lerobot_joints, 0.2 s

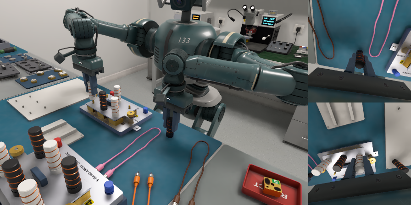R joints 109 30 -95 97 -72 93 -114, 448 -98 97, -2 0 -100, 1 -100 0, 22. L joints 99 54 -89 124 -82 94 -110, 366 195 41, 0 0 -100, 1 -100 0, 22. Torso joints 272. Base. Camera 823 506 430, -67 -56 -49, -65 76 3
{"right_j1.pos": 108.7, "right_j2.pos": 29.8, "right_j3.pos": -94.9, "right_j4.pos": 96.5, "right_j5.pos": -72.4, "right_j6.pos": 92.9, "right_j7.pos": -113.9, "right_grip.pos": 20, "left_j1.pos": 98.6, "left_j2.pos": 54.4, "left_j3.pos": -89.2, "left_j4.pos": 124.0, "left_j5.pos": -81.6, "left_j6.pos": 93.6, "left_j7.pos": -109.6, "left_grip.pos": 20, "t1.pos": 272.4, "forward.pos": 0.0, "left.pos": 0.0, "turn_left.pos": 0.0}

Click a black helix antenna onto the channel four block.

{"right_j1.pos": 108.4, "right_j2.pos": 29.8, "right_j3.pos": -95.3, "right_j4.pos": 97.1, "right_j5.pos": -73.2, "right_j6.pos": 92.4, "right_j7.pos": -113.1, "right_grip.pos": 0, "left_j1.pos": 98.5, "left_j2.pos": 54.4, "left_j3.pos": -89.3, "left_j4.pos": 124.0, "left_j5.pos": -81.7, "left_j6.pos": 93.5, "left_j7.pos": -109.6, "left_grip.pos": 0, "t1.pos": 272.3, "forward.pos": 0.0, "left.pos": 0.0, "turn_left.pos": 0.0}
